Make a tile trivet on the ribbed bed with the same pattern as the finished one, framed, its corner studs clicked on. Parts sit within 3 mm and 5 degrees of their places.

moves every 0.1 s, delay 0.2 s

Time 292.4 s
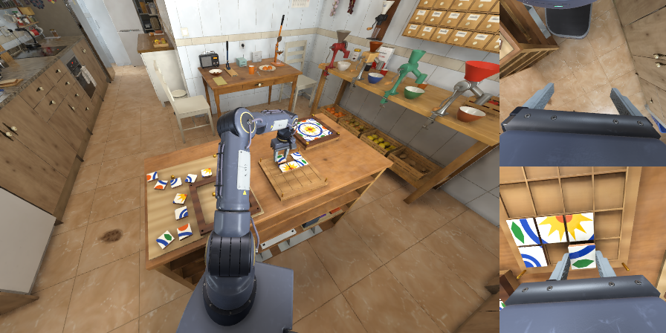C547 R537657408500600499408500461048e488571354 L385590203500600500483500402110e452537163 E421547

hold
hold
hold
R499499499
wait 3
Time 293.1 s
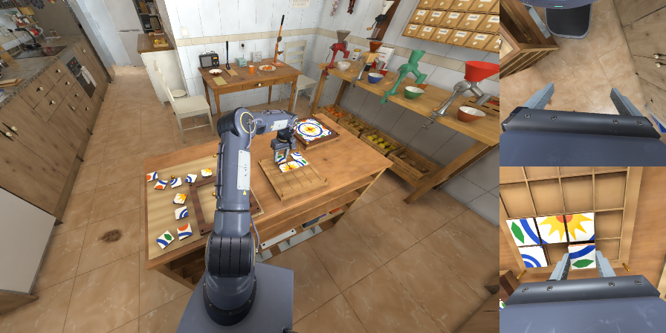C547 R536657409500600500408500461048e488571354 L385591203500600500483500402110e452537163 E421547

R501504499
R501508499
R501509498500501500500
R501507499501501500510
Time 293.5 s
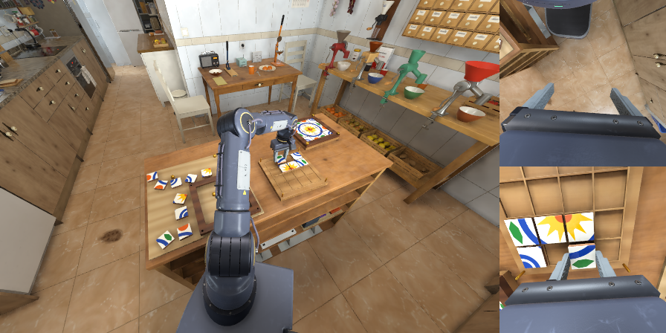C547 R536659409500600499408500461048e488571354 L385591203500600500483500402110e452537163 E421547

R500504499501500500508
hold
hold
hold
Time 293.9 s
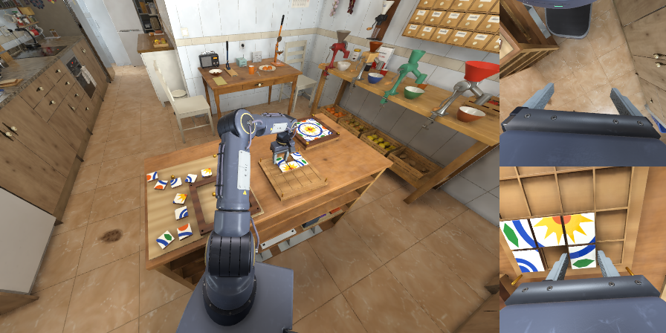C547 R537661408500600500408500461058e488573355 L385591203500600500483500402110e452537163 E421547

hold
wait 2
R495484499e494495497
R487472498
R469476496500499500500
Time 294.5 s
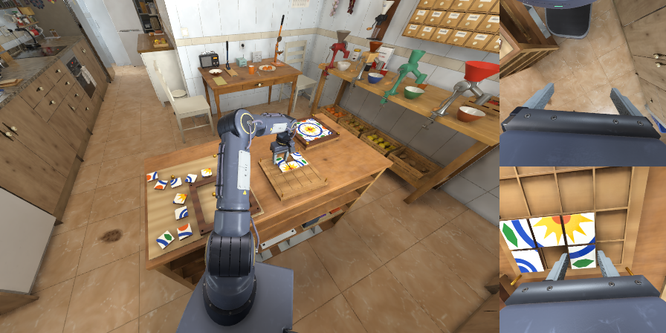C547 R536661408500600500408500461056e488573355 L385591203500600500483500402110e452537163 E421547

R454489495
R444496495500498500500
R444498495500497500500
R445499495499497500500
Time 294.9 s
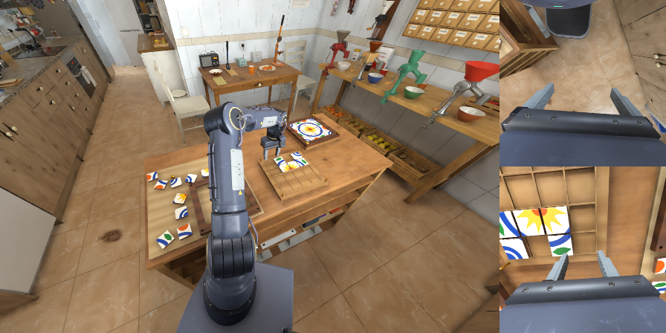C547 R521653407500600500408500460056e481565349 L385590203500600500483500402110e452537163 E421547

R446500495499497500500
R444500495500497501500e478491485
R444499495500497501500
R445500495500497500500
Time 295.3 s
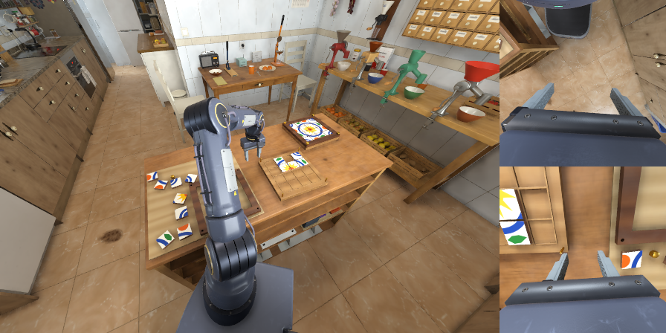C547 R497653405501600500410500456056e472558342 L385590203500600500483500402110e452537163 E421547

R447504494500497500500
R457509495
R469513497500498500500
R485509498
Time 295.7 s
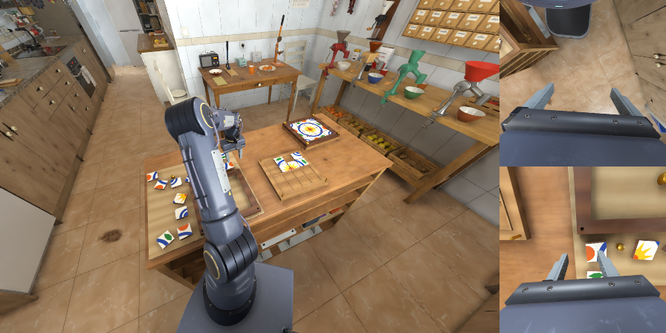C547 R474654403500600500412500452056e463556336 L385590203500600500483500402110e452537163 E421547

hold
R501499499
hold
R501501499
R501509499
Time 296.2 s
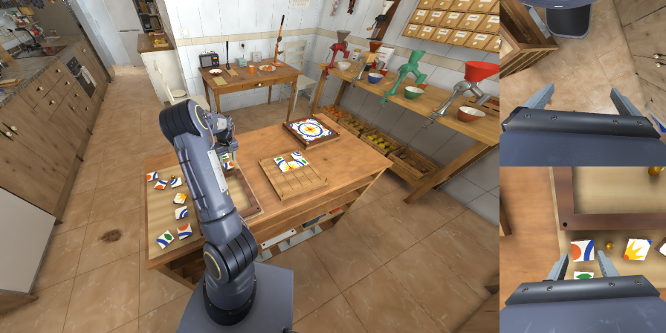C547 R468658402501600500413501451056e460557336 L385590203500600500483500402110e452537163 E421547

R501518499500500501500
R501517499
R501511499
R501504499
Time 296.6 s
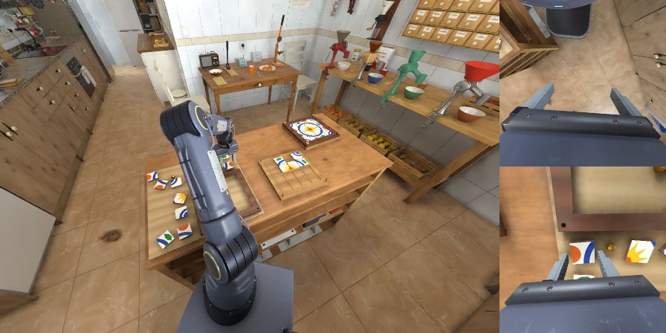C547 R468662402500600500413500451056e459559338 L385590203500600500483500402110e452537163 E421547

hold
hold
R501499499501500500483
hold
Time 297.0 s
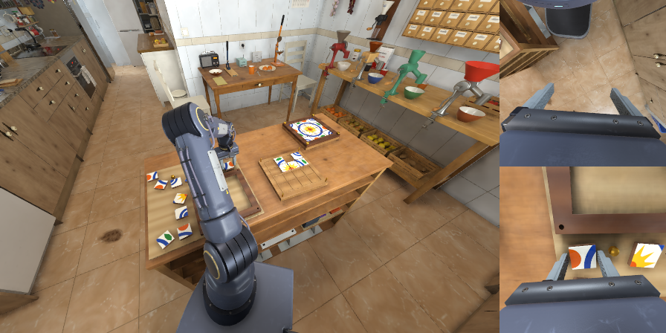C547 R468665402500600500413500451056e459561339 L385590203500600500483500402110e452537163 E421547

R500498499500500500500
hold
R501499499
hold
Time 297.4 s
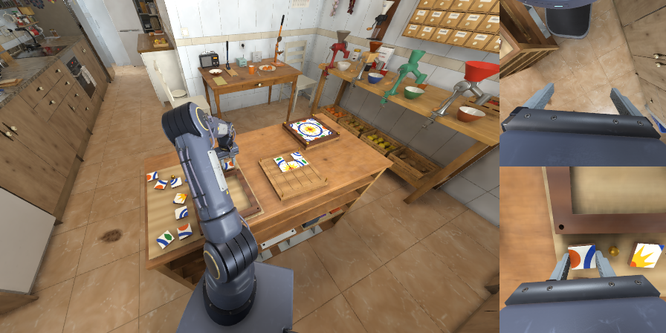C547 R468665402500600500413500451048e459561339 L385590203500600500483500402110e452537163 E421547

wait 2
R503481499
R509464498
R528463496e515483489
R549473494500501500500e520488494
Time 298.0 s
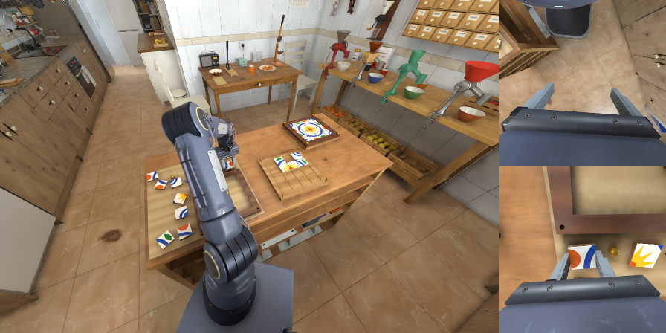C547 R469662402500600500413500451048e460559338 L385590203500600500483500402110e452537163 E421547

R562486494500502500500e523494501
R567495493500502500500e523499507
R565499493500502500500
R566499492500503500500
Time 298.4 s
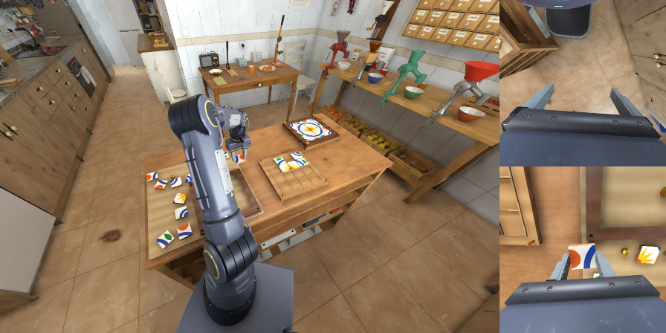C547 R487651401500600500412500452048e468554335 L385590203500600500483500402110e452537163 E421547

R568499492
R568499493500502500500
R568499493500502499500
R566499493500503499500
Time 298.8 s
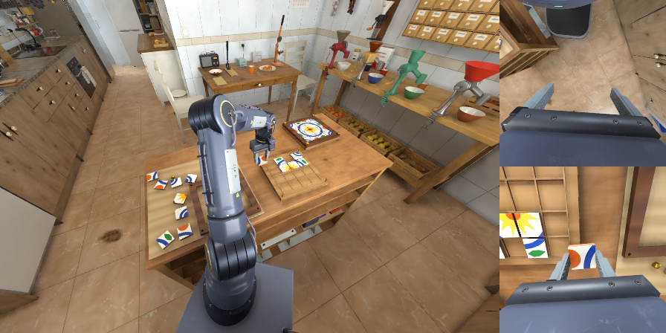C547 R515651399499600500411499455048e477556340 L385591203500600500483500402110e452537163 E421547

R566499493e529521518
R567499493501502500500e533525518
R565501493501502500500
R562503493500503500500
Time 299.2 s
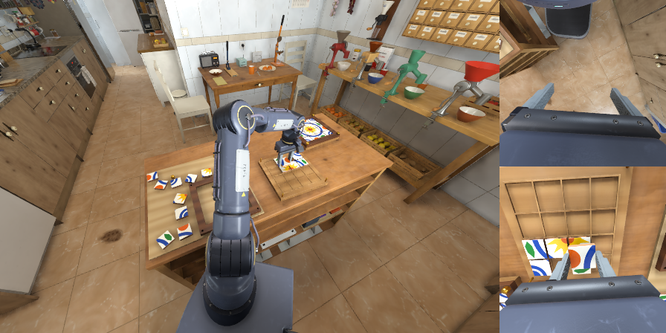C547 R544651397500600499409500458048e489564348 L385591203500600500483500402110e452537163 E421547

R546512494
R527519496501501499500
R511514498501501499500
hold
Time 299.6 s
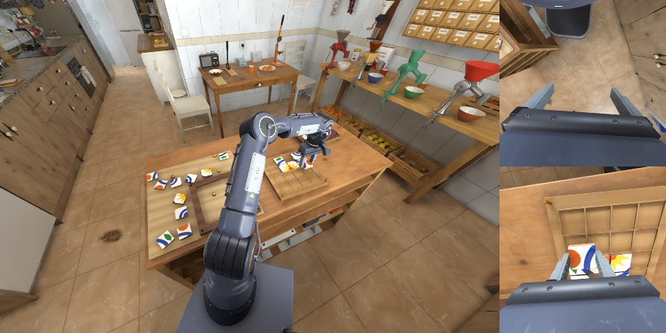C547 R568653395499600499408499461048e505575354 L385590203500600500482500402110e451537163 E421547

hold
R500499499
R500500499
R500504499
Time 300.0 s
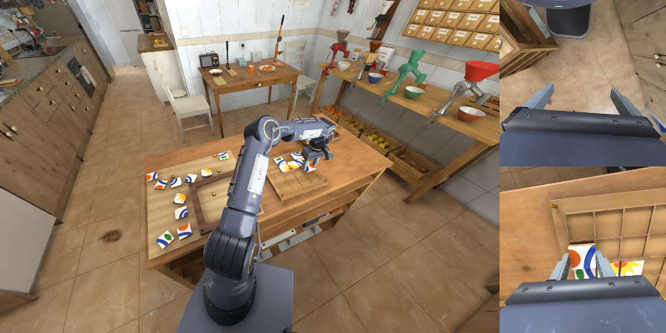C547 R571657394500600500407500462048e507578355 L385590203500600500483500402110e452537163 E421547

R499509499
R499509500
R500507500500500500510
R500503499500500500508
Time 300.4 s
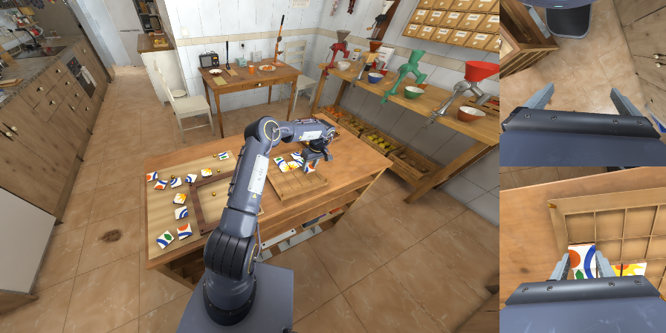C547 R571660394500600500407500462048e507578355 L385590203500600500483500402110e452537163 E421547

hold
hold
hold
hold
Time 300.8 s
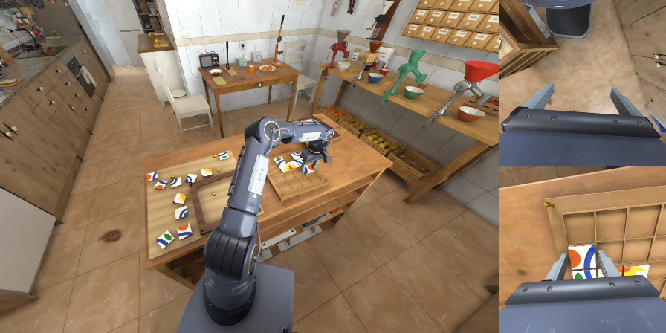C547 R571661394500600500408500462058e507579356 L385590203500600500483500402110e452537163 E421547

hold
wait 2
R496481499
R489466499
R468468496500501500500
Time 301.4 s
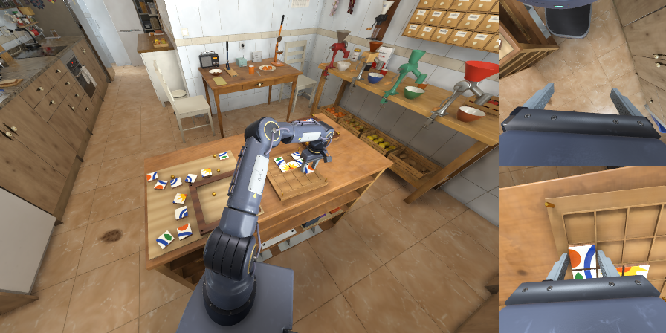C547 R571661394500600500407500462056e507579356 L385590203500600500483500402110e452537163 E421547

R447483494500503500500e458468487
R435493494500505500500
R433498494500507500500
R435499493500507500500
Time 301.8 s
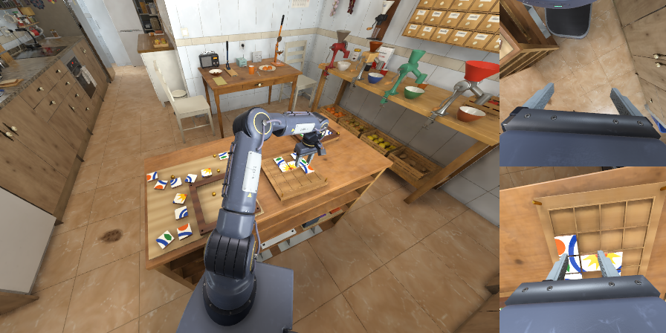C547 R558650393500600500407500464056e497568351 L385590203500600500483500402110e451537163 E421547

R435499493499507500500
R434499493499507500500
R433499494500507501500e478480473
R433499494500507501500
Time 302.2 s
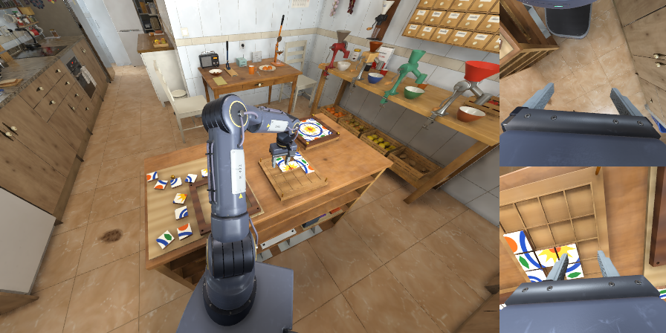C547 R530650390501600500404501474056e482555340 L385590203500600500483500402110e452537163 E421547

R434500493499507500500
R433500493500507500500
R434499494500506501500
R434499494500506501500
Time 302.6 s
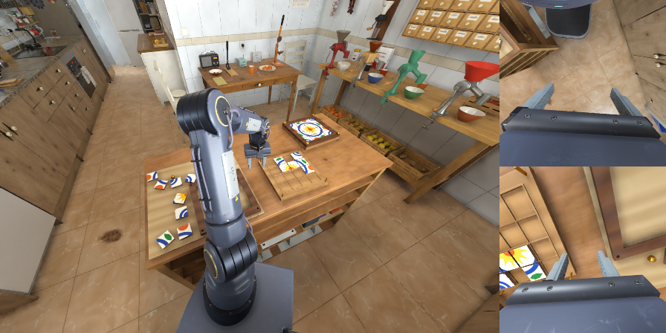C547 R501650387501600500401501484056e474547328 L385590203500600500483500402110e452537163 E421547

R435499494500507500500e478499489
R435499493500507500500e473502490
R435499493500507501500e471504491
R435499494500507501500
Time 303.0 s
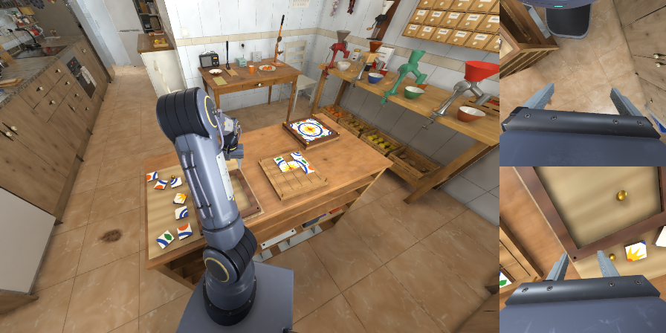C547 R473650384501600500400501494056e467545321 L385590203500600500483500402110e452537163 E421547

R434500494500507501500
R436504494500507501500
R440509494500507501500
R455516495500506501500
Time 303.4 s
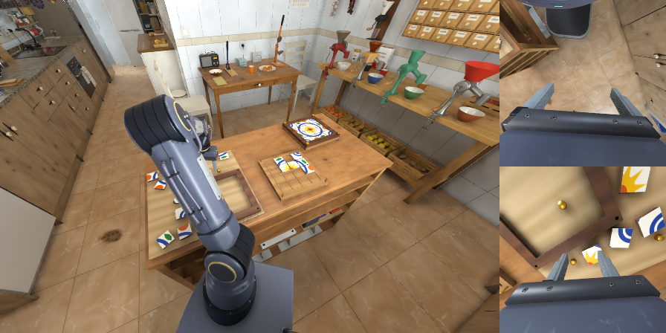C547 R444650381501600500400501504056e454547317 L385591203500600500483500402110e452537163 E421547

R474520497500504500500
R491513499500502500500
hold
hold
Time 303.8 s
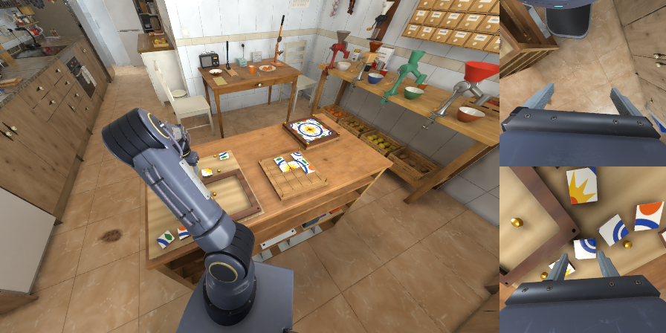C547 R425656379501600500401501513056e442554316 L385591203500600500483500402110e452537163 E421547

R502499500
R502501500
R502509500
R502517500
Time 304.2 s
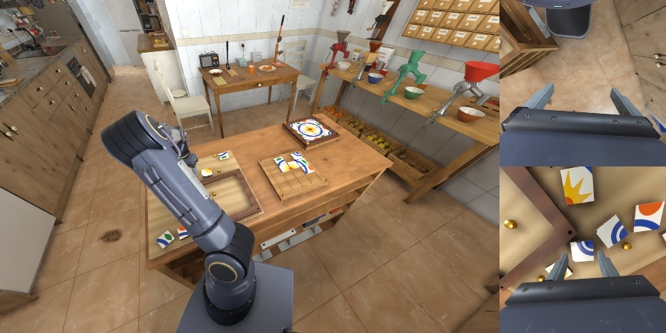C547 R424658379500600500401500513056e441555317 L385590203500600500483500402110e452537163 E421547

R501517500
R501511499
R501504499
hold
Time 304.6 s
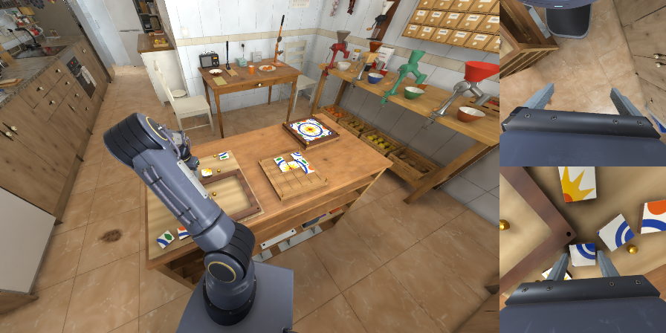C547 R424664379500600500401501513056e439557319 L385591203500600500483500402110e452537163 E421547

hold
R500499499500500501483
hold
hold
hold
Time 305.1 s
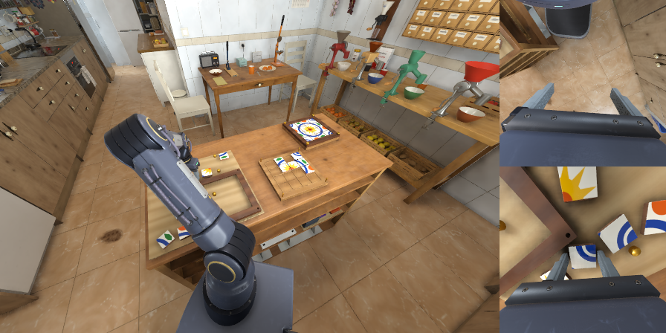C547 R424665379500600500401500513056e439558319 L385591203500600500483500402110e452537163 E421547

hold
hold
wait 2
R503481499
R509464498e513483487
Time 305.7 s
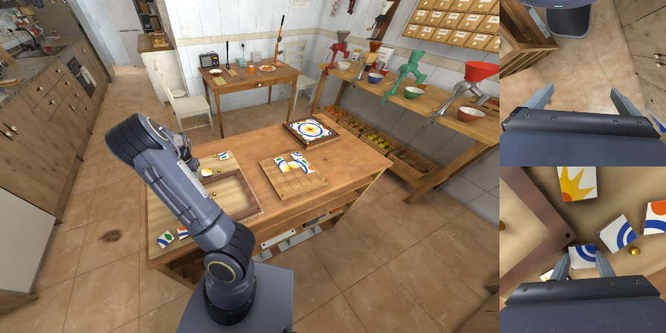C547 R424665379500600500401500513048e439558319 L385591203500600500483500402110e452537163 E421547

R528463496500498500500
R547471493500496500500
R561483492500494500500
R565493491500492499500
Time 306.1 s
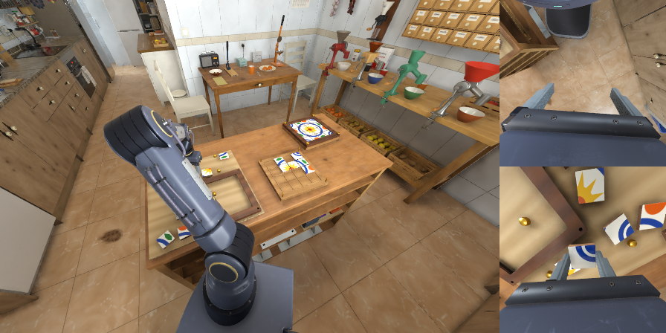C547 R432653379500600500401500511048e446551316 L385591203500600500483500402110e452537163 E421547

R566499492500491499500
R566500491500491500500
R565499491500491500500
R567499491500491499500e536493497
